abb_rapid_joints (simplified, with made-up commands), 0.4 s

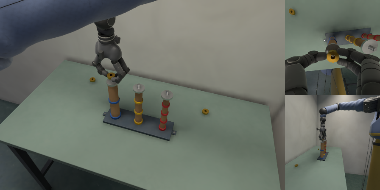R joints 58 117 -83 125 -66 -1 -101, 259 -735 270, -2 0 -100, -94 -33 1, 25, tips 0 -25 158, 15 21 159, -15 22 160. Torso joints 828. Base. Camera -330 -358 859, 51 -49 -71, -68 -74 2
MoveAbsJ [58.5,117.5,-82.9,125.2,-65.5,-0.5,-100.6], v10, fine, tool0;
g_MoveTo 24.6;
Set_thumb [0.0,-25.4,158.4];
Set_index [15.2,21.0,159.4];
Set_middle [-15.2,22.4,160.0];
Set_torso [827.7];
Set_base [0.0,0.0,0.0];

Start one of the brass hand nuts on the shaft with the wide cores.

MoveAbsJ [58.0,116.8,-84.4,124.7,-63.9,-1.6,-100.8], v40, fine, tool0;
g_MoveTo 9.8;
Set_thumb [0.0,-19.7,156.2];
Set_index [15.2,17.8,158.6];
Set_middle [-15.2,16.5,157.3];
Set_base [0.1,0.0,0.0];
